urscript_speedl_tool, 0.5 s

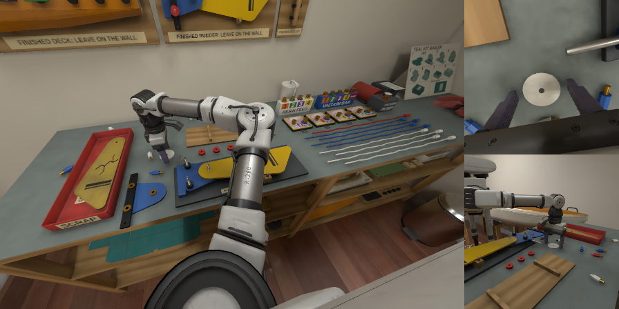R -274 461 470, 0 100 0, 28 0 -96, 80. Base. Camera 474, 0 71 71, 100 0 0

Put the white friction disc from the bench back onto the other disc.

speedl(in_tool([0.000, 0.000, 0.000, 0.00, 0.00, 0.00]), a=5)
rq_move(142)
set_base([0.000, 0.000, 0.000])
